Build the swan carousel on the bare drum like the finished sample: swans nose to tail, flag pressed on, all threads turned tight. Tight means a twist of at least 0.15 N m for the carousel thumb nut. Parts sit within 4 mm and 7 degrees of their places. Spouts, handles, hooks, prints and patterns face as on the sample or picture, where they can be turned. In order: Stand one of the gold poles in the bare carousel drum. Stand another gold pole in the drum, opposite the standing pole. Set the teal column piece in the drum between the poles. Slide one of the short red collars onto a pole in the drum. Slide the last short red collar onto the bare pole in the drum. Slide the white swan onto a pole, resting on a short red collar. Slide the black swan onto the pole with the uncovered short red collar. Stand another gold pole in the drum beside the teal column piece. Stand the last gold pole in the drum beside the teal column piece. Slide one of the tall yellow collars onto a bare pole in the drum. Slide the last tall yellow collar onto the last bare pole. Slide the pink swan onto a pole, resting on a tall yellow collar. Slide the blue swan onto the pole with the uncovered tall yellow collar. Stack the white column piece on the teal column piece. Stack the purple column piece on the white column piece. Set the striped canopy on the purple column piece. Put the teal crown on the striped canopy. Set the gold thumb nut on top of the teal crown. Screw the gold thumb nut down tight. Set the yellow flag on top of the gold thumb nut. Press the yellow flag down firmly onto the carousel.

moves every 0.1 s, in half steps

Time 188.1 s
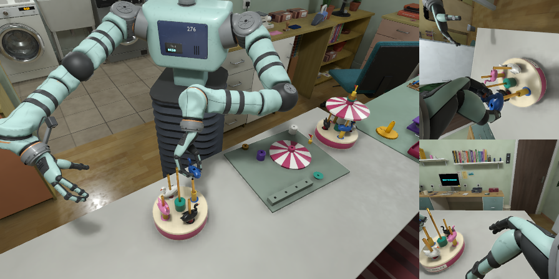C541 R418631353568570523530502405081t513490603i518589604m503590605e395590436 L487638369546582465577482561019t512476605i521443605m506447605e556604419

Lt502492498
Lt502493499i499505499m500502499
hold
L499496502
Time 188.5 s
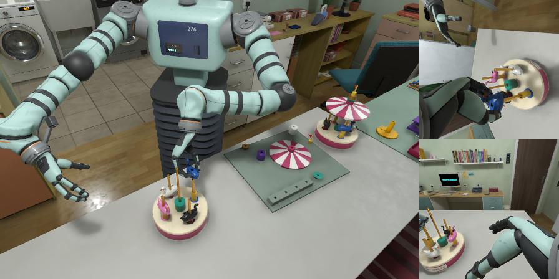C541 R418631353568570523530502405081t513490603i518589604m503590605e395590436 L487638369546582465577483561019t513477605i520443606m506447605e555604419

Lt501493498
L500498500499502502500
L502500497497502505500
L504502493494500508500
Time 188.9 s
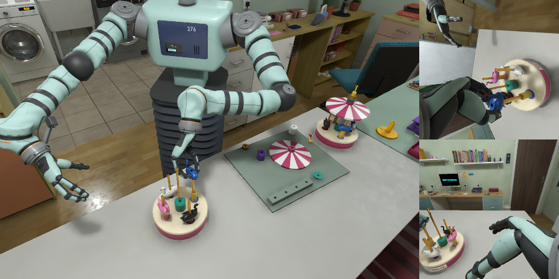C541 R418631353568570523530502405081t513490603i518589604m503590605e395590436 L487638368544582464578485560019t513477605i520443606m506447605e556605419

L505504496497500508500
L503504499499500504500
L500504500
L499504502
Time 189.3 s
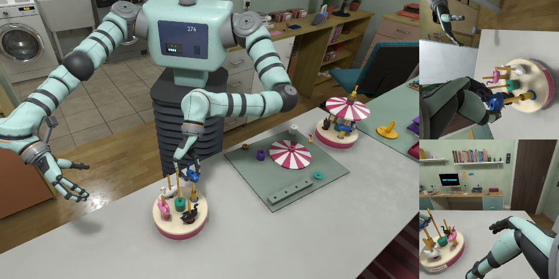C541 R418631353568570523530502405081t513490603i518589604m503590605e395590436 L487640367541583463579488561019t513477605i520443606m506447605e557606420

L501504503
L501504503
L501504503
hold
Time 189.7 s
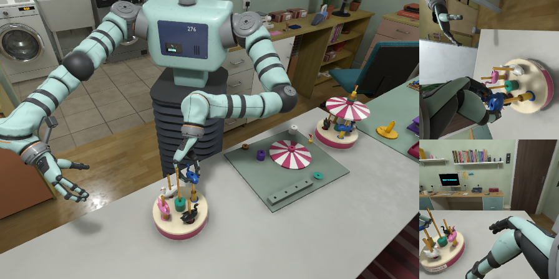C541 R418631353568570523530502405081t513490603i518589604m503590605e395590436 L487641367541583463579488561019t513477605i520443606m506447605e557607420

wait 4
L502498504
hold
hold
hold
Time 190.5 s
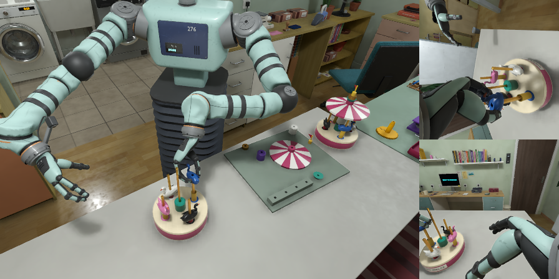C541 R418631353568570523530502405081t513490603i518589604m503590605e395590436 L487642367541583463579488561019t513477605i520443606m506447605e558607421

L501504503
L501514503
L502528504
L505538503
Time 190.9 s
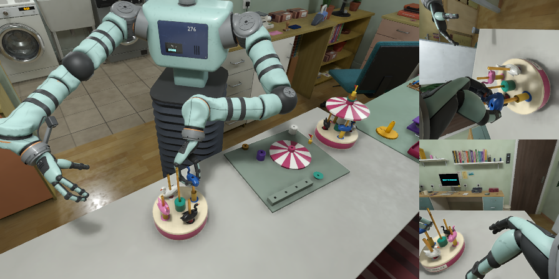C541 R418631353568570523530502405081t513490603i518589604m503590605e395590436 L488646368541583463579488561019t513477605i520443606m506447605e558609421

L505540503
L504540505
L502530504
L501520503t500495499i499504499m500501500
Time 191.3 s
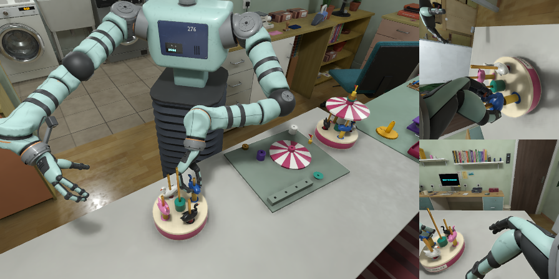C541 R418631353568570523530502405081t513490603i518589604m503590605e395590436 L488655368541583463579488561019t513477605i520443606m506447605e558612424

L501508503t500498500i500501500
L501502503t500501500i500499500m500499500
Lt500501500m500499500
Lt500502500i500498500m500498500
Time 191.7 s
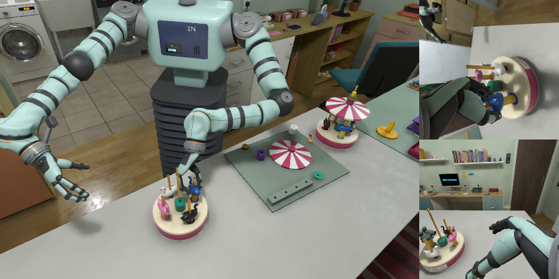C541 R418631353568570523530502405081t513490603i518589604m503590605e395590436 L488656368541583463579488561022t512478605i520442606m506446605e558613424

Lt500502500i500497500m500497500
Lt501505500i500495500m500494500
Lt500504500i500497500m500494500
hold
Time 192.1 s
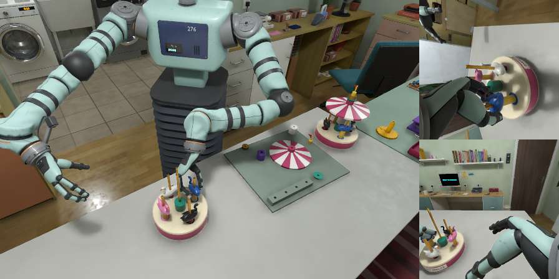C541 R418631353568570523530502405081t513490603i518589604m503590605e395590436 L488656368541583463579488561030t513482605i520438606m506441605e558613424

L501494503i500501500
L501484503
L501468503
L501438503
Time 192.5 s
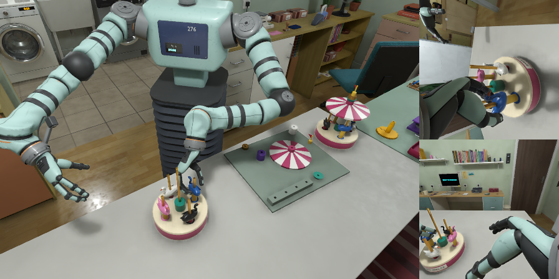C541 R418631353568570523530502405081t513490603i518589604m503590605e395590436 L489653368541583463579488561032t513483605i520439606m506439605e558612424

L501414503e505458479
L509412511502502501500
L522424522505508503500t500501500i500498500m499498500
L545450540509514508500t500505500i500494500m499494500
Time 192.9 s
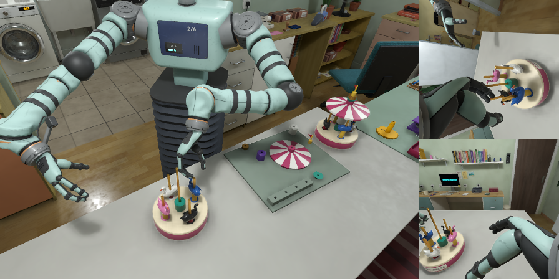C541 R418631353568570523530502405081t513490603i518589604m503590605e395590436 L491636370539584462580489558032t513483605i520439606m506438605e563603421

L568478560514520512500
L580492571518524512500
L582496572521526512500
L582498572521526512500
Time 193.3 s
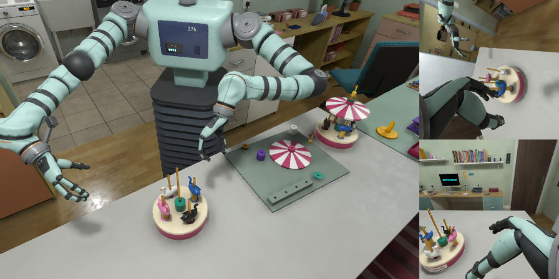C541 R418631353568570523530502405081t513490603i518589604m503590605e395590436 L506633384525591467590491542042t512488605i520433606m505433605e585597433

L582498572522526510500
L582500572523526508500
L582498572523526508500
L580498571524526507500
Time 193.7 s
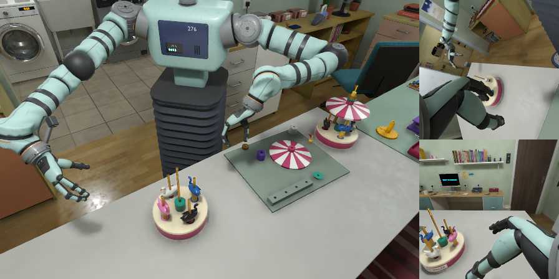C541 R418631353568570523530502405081t513490603i518589604m503590605e395590436 L523633400512597479597492522042t512488605i520433606m505433605e602582452

L580498571523526506500
L580498571524526504500
L579498573525526502500
L579498573525526502500
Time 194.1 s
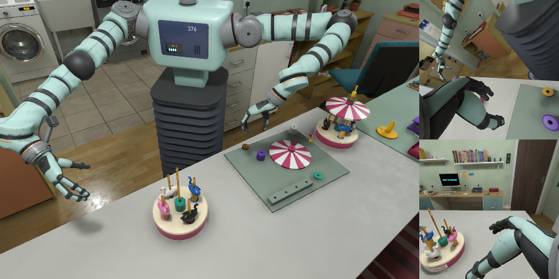C541 R418631354568570523530502405081t513490603i518589604m503590605e395590436 L541633416506600494600494501042t512488605i520433606m505433605e606560466

L580498571524526500500
L580496571524528500500
L579496573524528500500e488462518
L579498573524526497500e505494528
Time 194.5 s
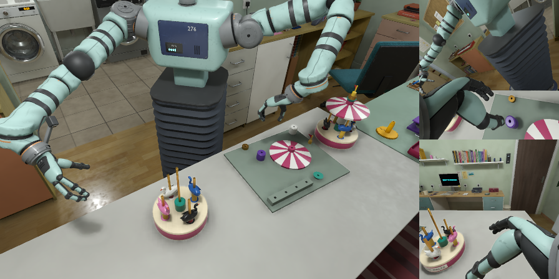C541 R418631354568570523530502405081t513490603i518589604m503590605e395590436 L557633432506599510598496479042t512488605i520433606m505433605e600542470

L579500573523528494500e511506527
L579504573524528492500e506504516
L577514571524528492500
L571534567520526492500
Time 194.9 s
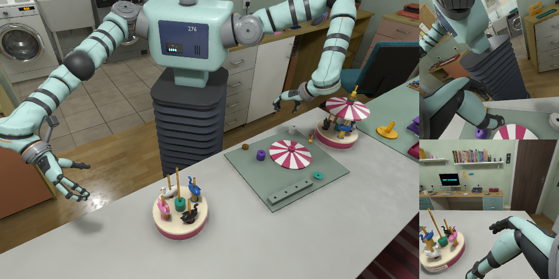C541 R418631354567570522530502405081t513490603i518589604m503590605e395590436 L575635448513596525591499459042t512488605i520433606m505433605e601542474

L562554561518524491500
L557566558518522491500
L555574554516520491500
L550580548513518492500
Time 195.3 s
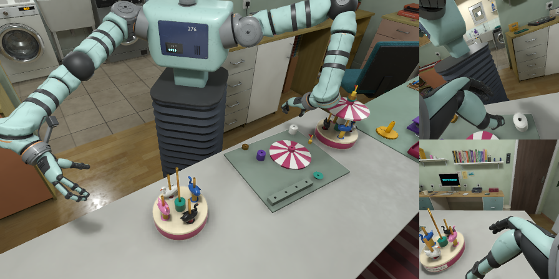C541 R418631354568570523530502405081t513490603i518589604m503590605e395590436 L588649460522591534584500445042t512488605i520433606m505433605e605551471

L540582541511516491500
L524568528
L510546514502506497500
L501522506
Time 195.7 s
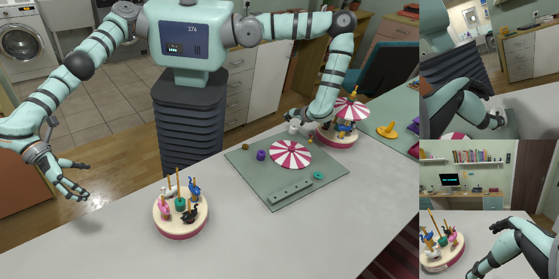C541 R418631354567570523530502405081t513490603i518589604m503590605e395590436 L594663466528588538579501439042t512488605i520433606m505433605e607564468

hold
L499498502498500499500
hold
L501498503
L501504503
